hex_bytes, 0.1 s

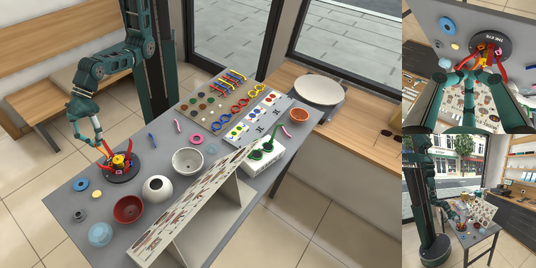R -349 625 505, 28 79 -55, 88 2 48, 0, tips 0 -9 151, 4 2 150, -8 5 152. Base. Camera 759, 1 75 66, 100 -1 0

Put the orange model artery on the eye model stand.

80C7F480B800800800FFF800800800800800800800800800800800800
